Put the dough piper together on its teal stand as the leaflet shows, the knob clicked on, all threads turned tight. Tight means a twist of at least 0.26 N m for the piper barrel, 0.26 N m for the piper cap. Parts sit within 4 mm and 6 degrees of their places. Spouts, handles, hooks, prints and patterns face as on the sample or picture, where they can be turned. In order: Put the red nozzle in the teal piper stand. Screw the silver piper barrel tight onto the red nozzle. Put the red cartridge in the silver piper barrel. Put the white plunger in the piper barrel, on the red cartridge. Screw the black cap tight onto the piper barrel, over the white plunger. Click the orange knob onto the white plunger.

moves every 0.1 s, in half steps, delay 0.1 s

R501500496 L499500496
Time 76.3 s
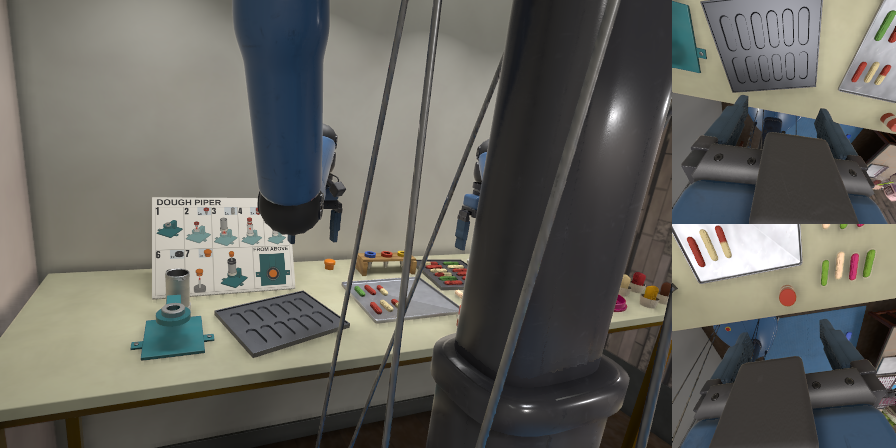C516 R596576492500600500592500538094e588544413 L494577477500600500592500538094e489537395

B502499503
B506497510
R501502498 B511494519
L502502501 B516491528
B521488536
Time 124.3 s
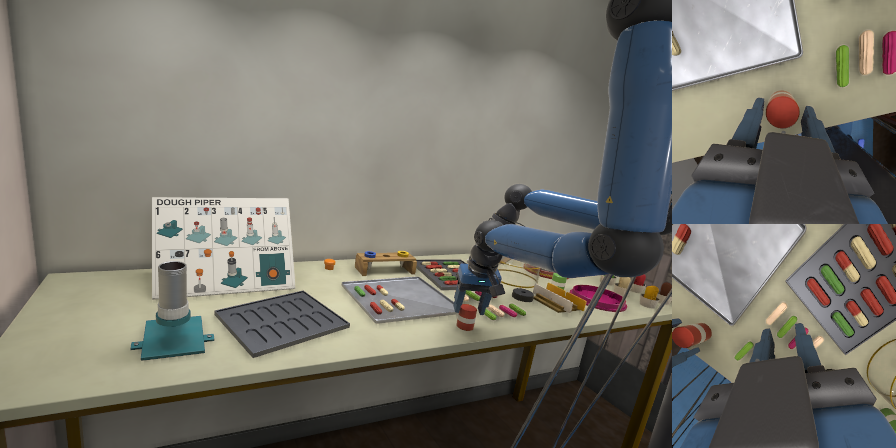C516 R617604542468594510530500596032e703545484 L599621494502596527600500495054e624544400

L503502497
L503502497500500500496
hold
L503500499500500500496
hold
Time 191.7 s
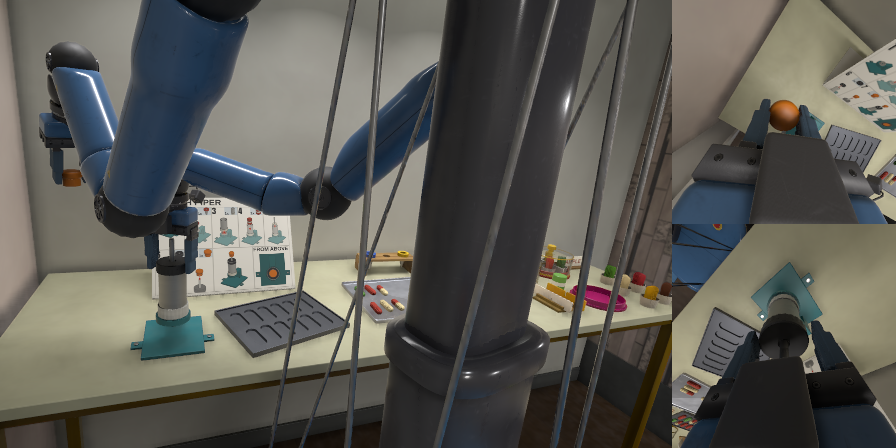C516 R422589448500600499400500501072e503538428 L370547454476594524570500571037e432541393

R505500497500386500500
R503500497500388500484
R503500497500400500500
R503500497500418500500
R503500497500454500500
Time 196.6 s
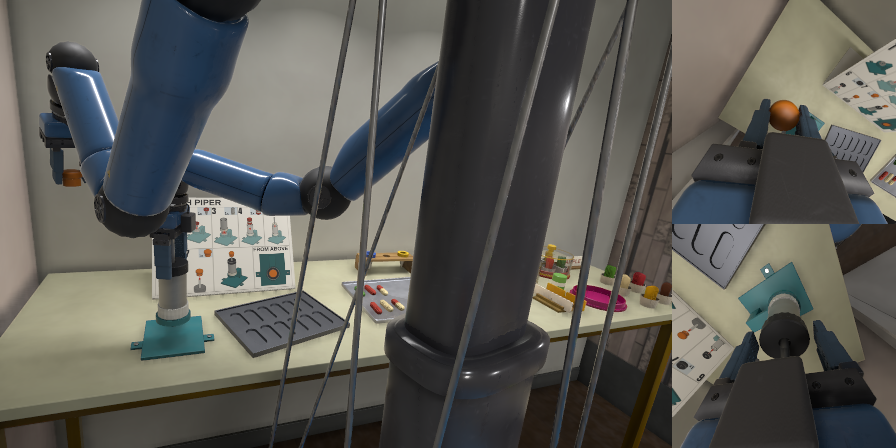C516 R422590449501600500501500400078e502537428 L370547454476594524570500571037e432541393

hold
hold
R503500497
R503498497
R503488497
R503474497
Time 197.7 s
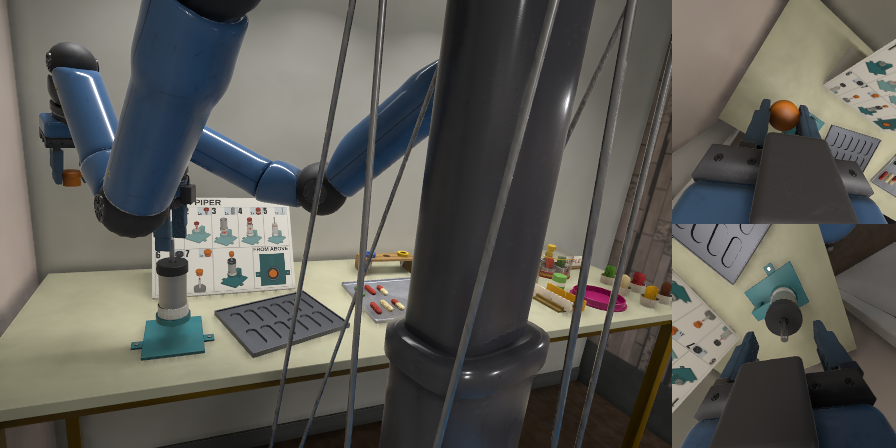C516 R422573449500600500502500400078e500536428 L370547454476594524570500571037e432541393

R528476511502466507500
R546508521504444508500
R560530529505426504500
R569540534506416500500
R573542535505408497500
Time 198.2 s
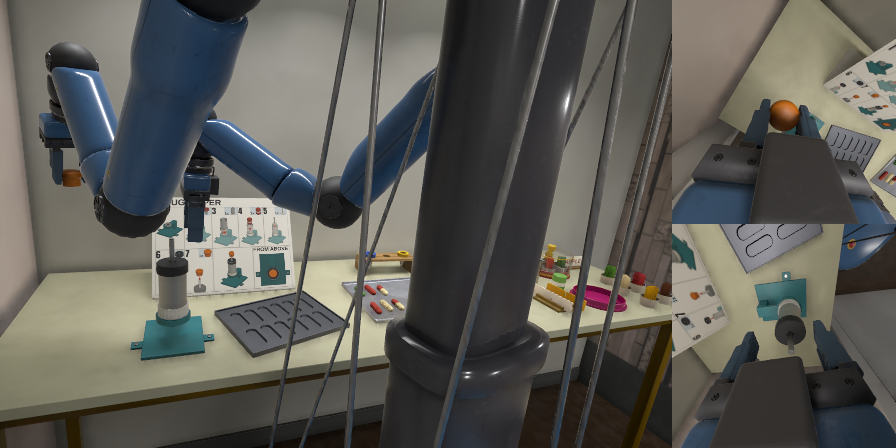C516 R433571455495600502548504412078e508542429 L370547454476594524570499571037e432541393

R573544535504406495500
R573546535504406495500
R573544535502406492500
R573542535500406492500
R565538533500414494500
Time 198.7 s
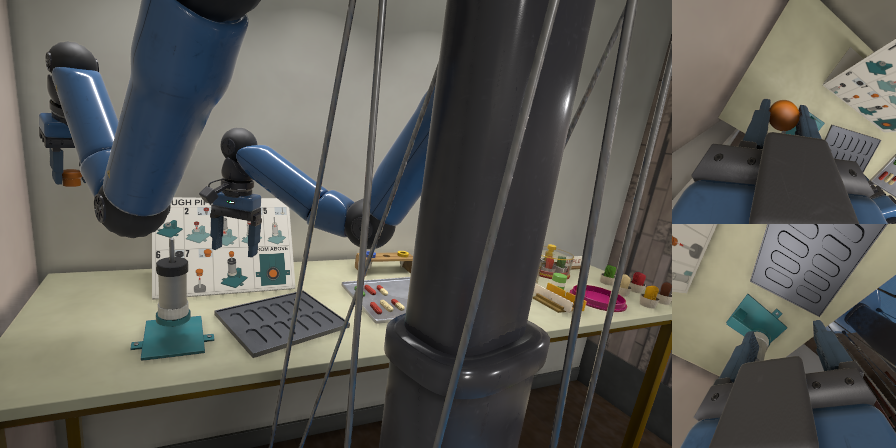C516 R453583465498600501598502482078e524551430 L370547454476594524570500571037e432541393

R557534526501426498500
R541524517501446498500
R526516510501468498500 L503500497
R511508504500486500500 L512504495500502500500
R504502499500496500500 L523508495500504500500
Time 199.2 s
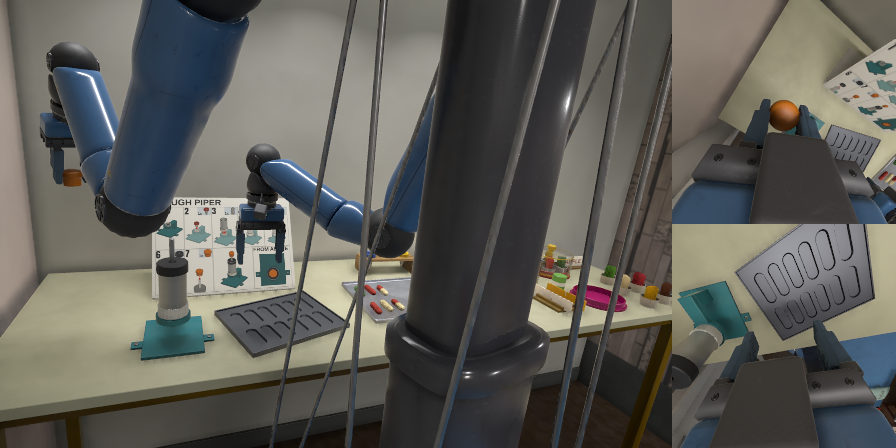C516 R464590471500600501594500533078e533555430 L370547454476594524570500571037e432541393

R501500496 L542514494502506501500
L563520492501510503500
L581524490501514503500
L592528489503516503500
L598532489502516501500
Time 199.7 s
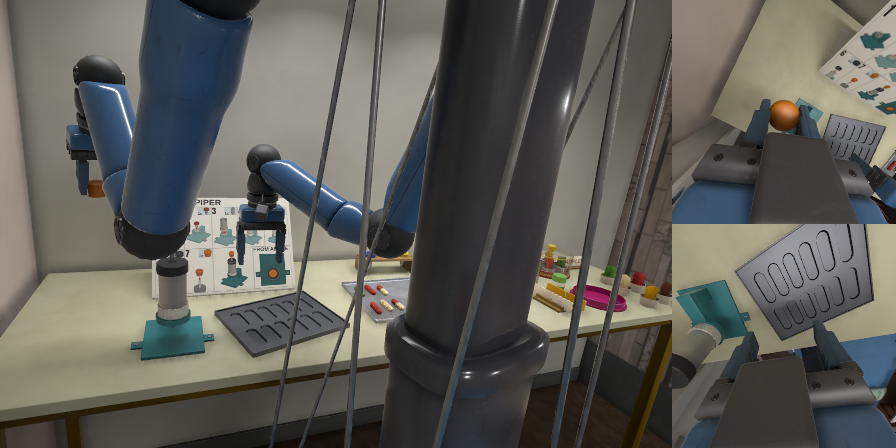C516 R464590471500600500594500534078e534555430 L386552452476593528576500565037e441548388

L598532489501516498500
L597532491501518498500
L595532490498518499500
L585528491496514499500
L570524490497512497500
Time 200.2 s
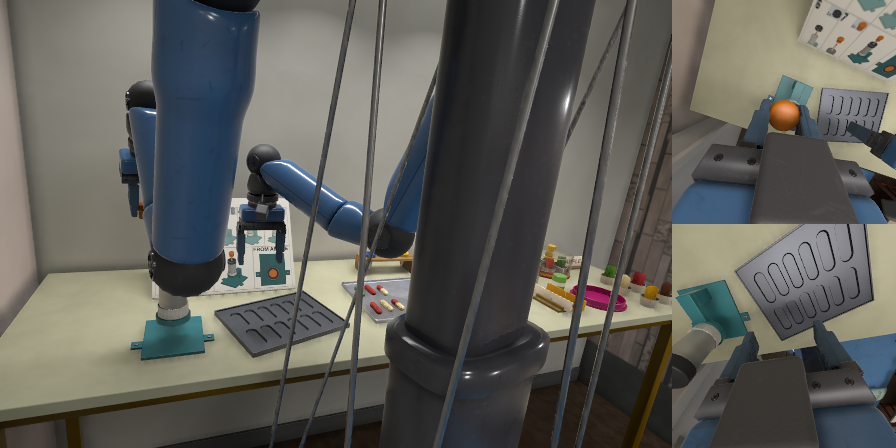C516 R464590471500600501594500534078e534555430 L412561450481593531586500552037e457556377

L549516492499508497500
L529510494501504498500
L513506498
L505504497
hold
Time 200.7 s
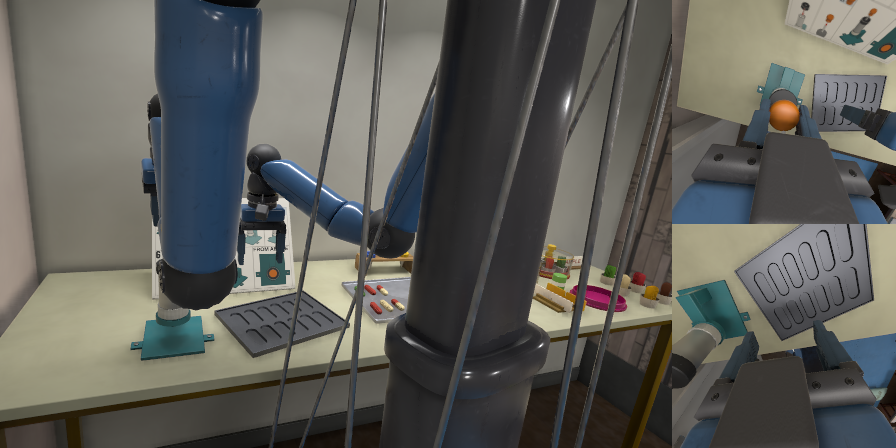C516 R464590471500600501594500534078e534555430 L421564449484594531588499547037e463558372

hold
L505508497
L508518496498502499500
L508526496
L505530497500500500500
L505526497
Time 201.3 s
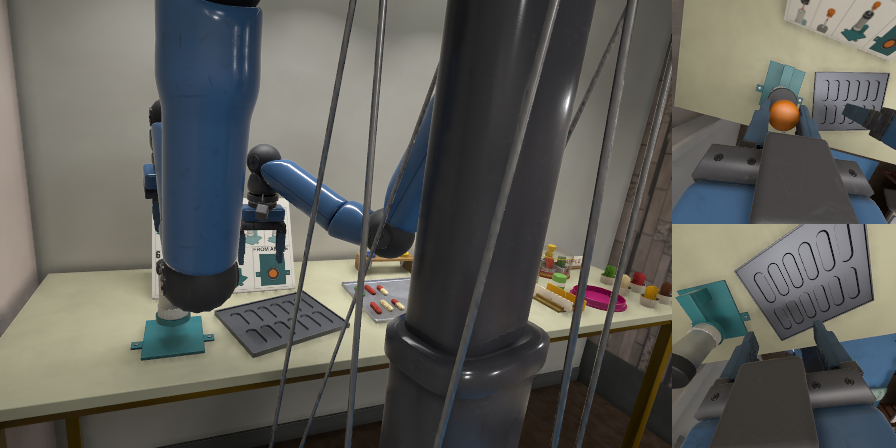C516 R464590471500600501594500534078e534555430 L422567449484594530588500547037e464558370

L503520499
hold
hold
hold
L503508497
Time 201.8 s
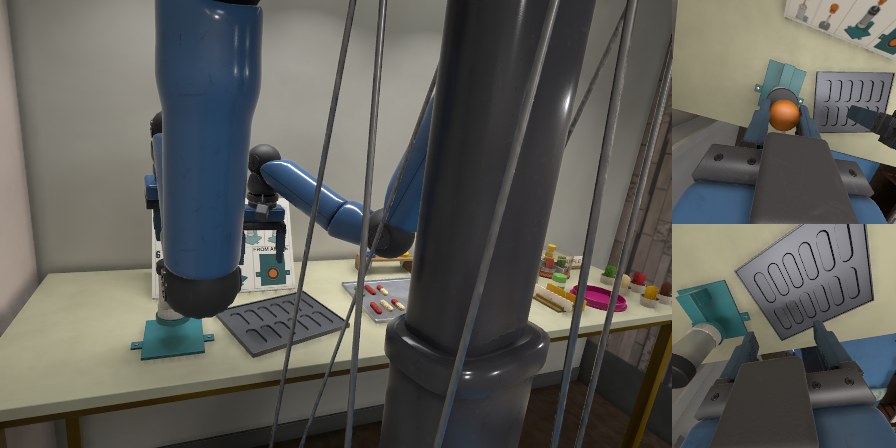C516 R464590471500600501594500534078e534555430 L422571449484594531588500547037e465559368

L503516497
L503520497
L501522498
L501528498
L501532498
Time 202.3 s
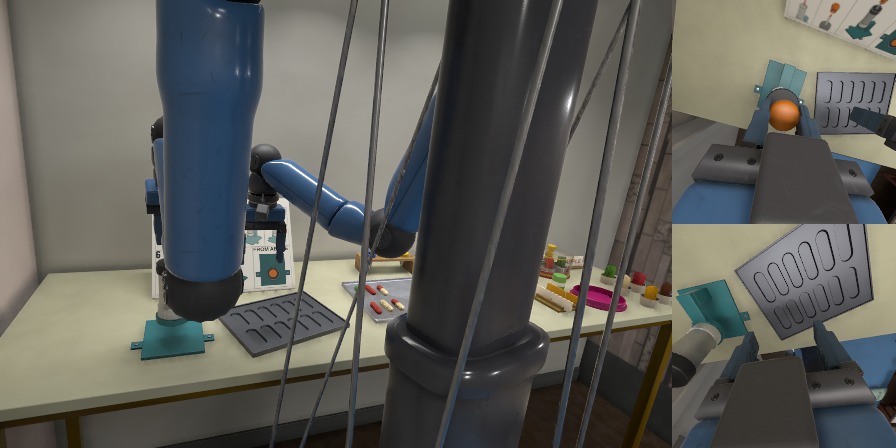C516 R465590471500600501594500534078e534555430 L422573449483593532588500547037e466559366

hold
L501534498
hold
hold
L501536498
L501538498
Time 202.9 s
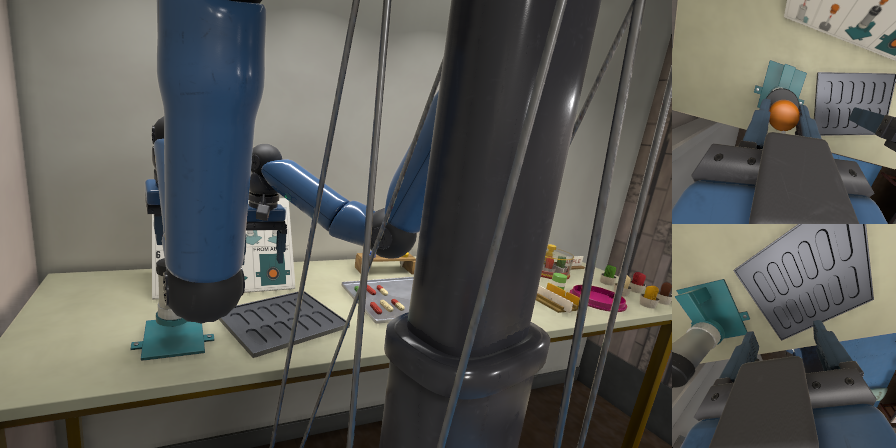C516 R465590471500600501594500534078e534555430 L422573449483593532588500547037e466559366

L501540498
hold
hold
L501542498
L501544498
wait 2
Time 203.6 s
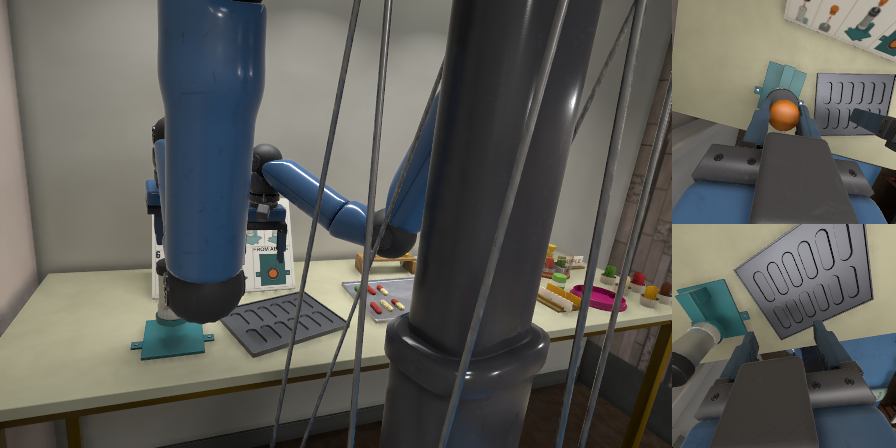C516 R465590471500600501594500534078e534555430 L422573449483593533588500547037e466559366

L501548498
hold
L501550498
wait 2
L501542498
L501534498
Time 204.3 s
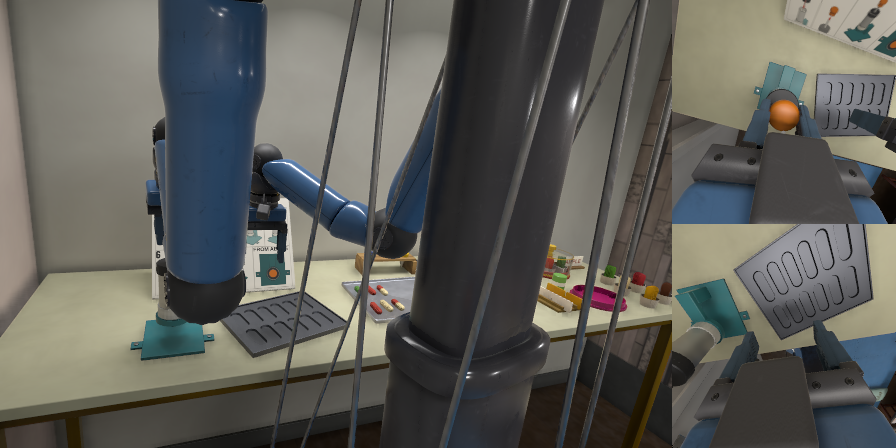C516 R465590471500600501594500534078e534555430 L422573449482593533588500547037e466559366

L501520498
L501506496
L501490496
L501476496
L503472497
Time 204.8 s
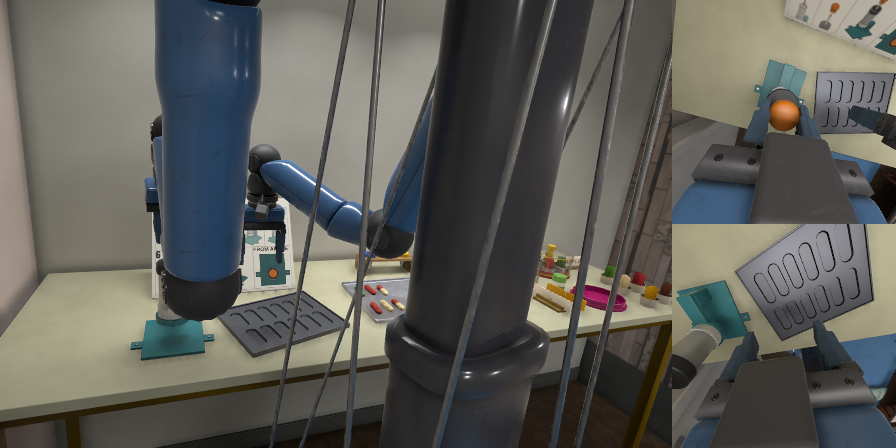C516 R464590471500600500594500534078e534555430 L422572449484594531588499547037e465559367

L503480497
R503502497 L503490497
hold
hold
hold
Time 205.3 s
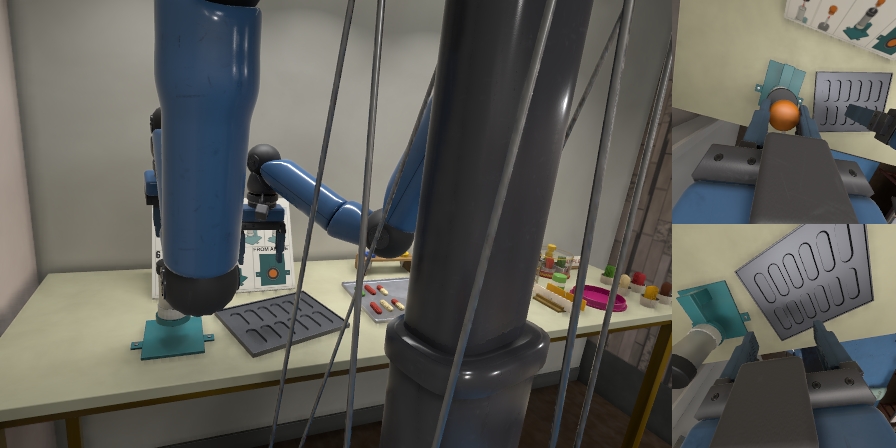C516 R464590471500600500594500534078e534555430 L422569449484594530588500547037e464559369

L503496497
L503504497
L503516497
L504526495
L503526497
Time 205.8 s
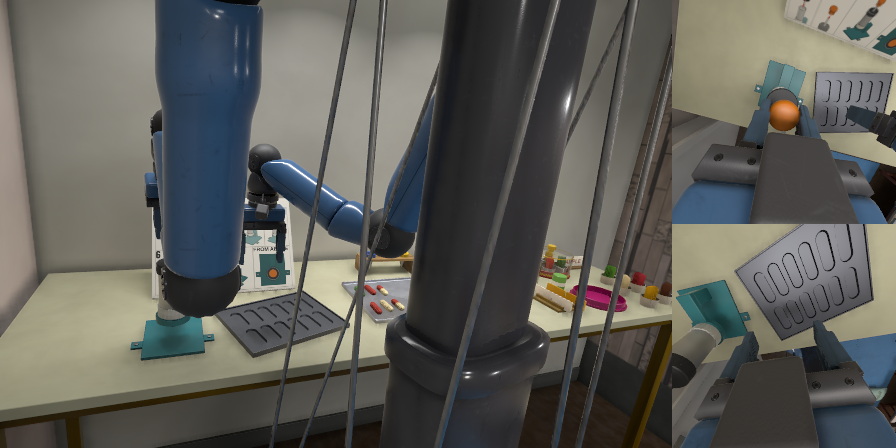C516 R464590471500600501594500534078e534555430 L422571449484594531588500547037e465559368

L501520496
L501512496
hold
hold
hold
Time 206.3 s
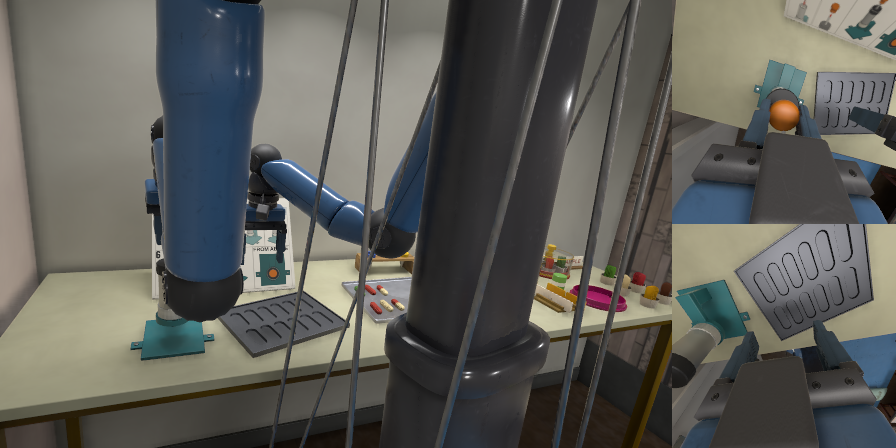C516 R465590471500600501594500534078e534555430 L422573449484594531588500547037e466559367

L501506496498500499516
L501502496
hold
hold
L503502497
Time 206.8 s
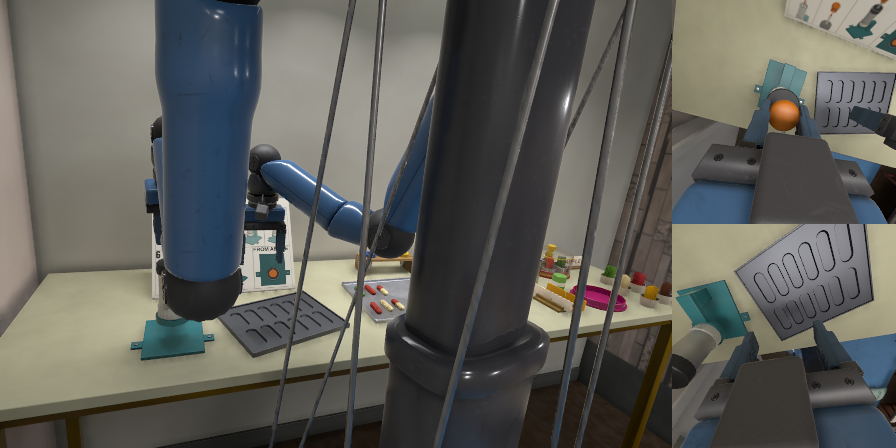C516 R464590471500600501594500534078e534555430 L422573449484594531588500547043e466559367

hold
hold
hold
L503490499
L501476498
L501456496502500501500
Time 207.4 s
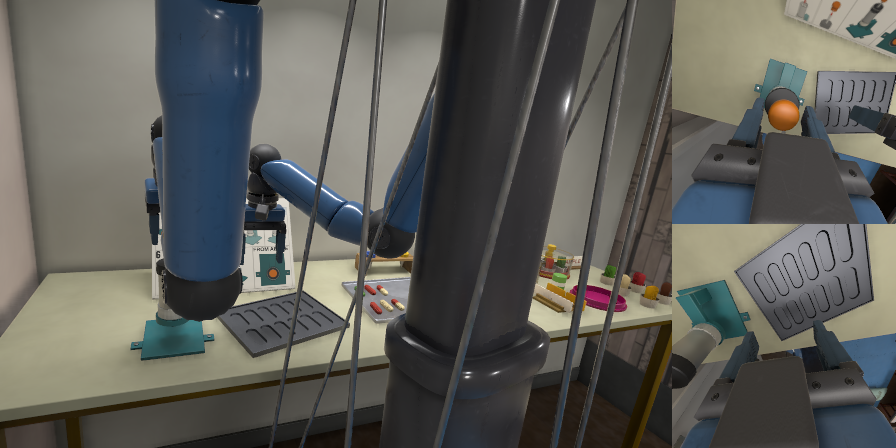C516 R464590471500600501594500534078e534555430 L422572449484594530588500547053e465559367

L498444493504498501500
L482452484505492504500
L463472472505488504500
L443492455504482501500
L427506444500476500500
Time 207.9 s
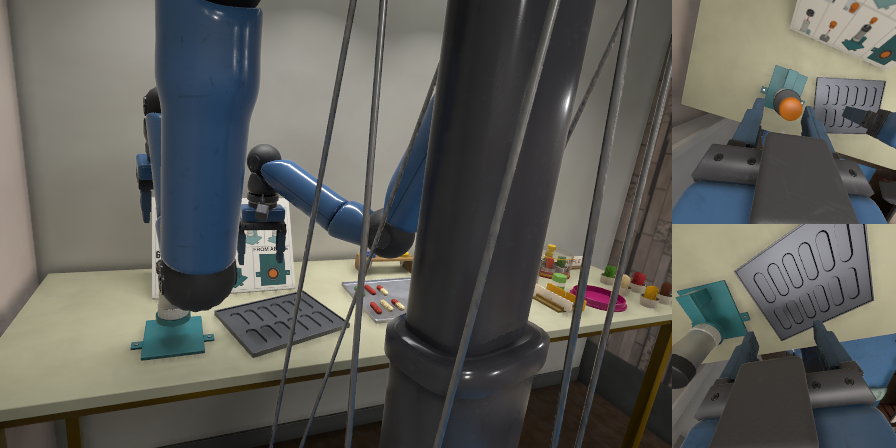C516 R464590471500600500594500534078e534555430 L418561446481592533586500551053e462558371

L427510444496474499500
L436510451496478499500
L454508465498484499500
L474506477498490499500
L489502488
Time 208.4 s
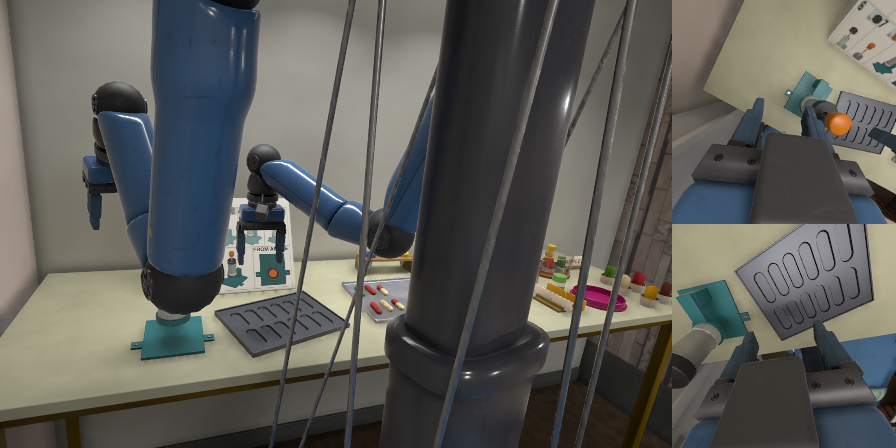C516 R464590471500600501594500534078e534555430 L400562433476593527574499567053e459558369

hold
hold
hold
hold
hold
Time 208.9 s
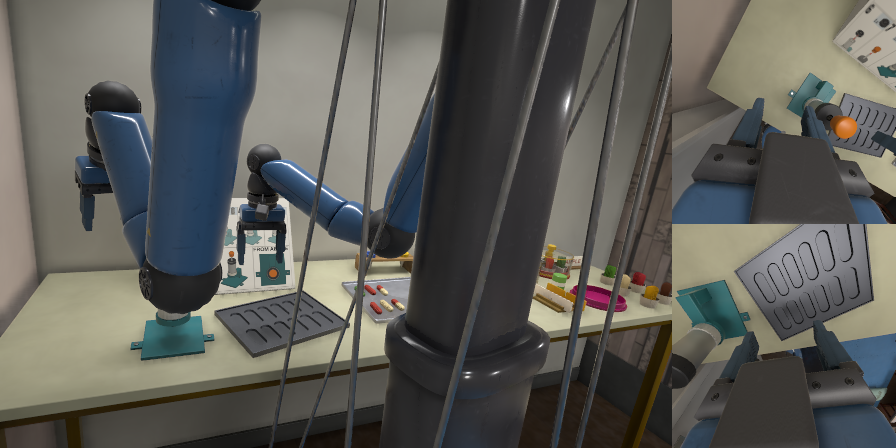C516 R464590471500600501594500534078e534555430 L399562432475593526573500569053e458558369

hold
hold
hold
hold
hold
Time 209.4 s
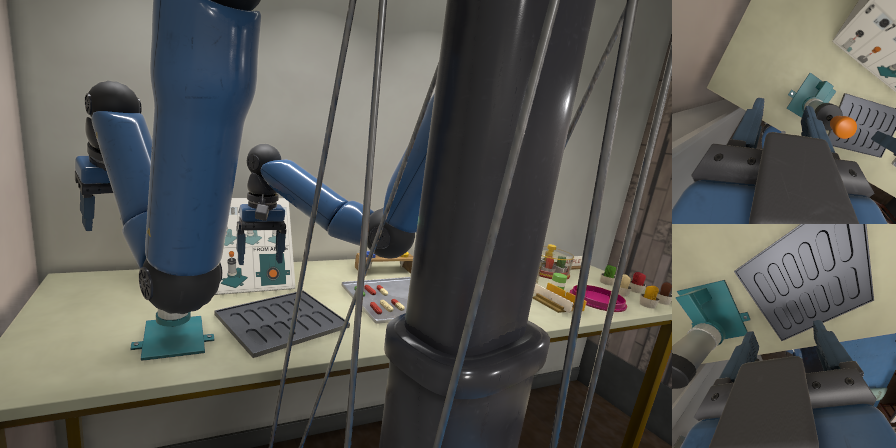C516 R464590471500600501594500534078e534555430 L399562432475593526573500569053e458558369

done
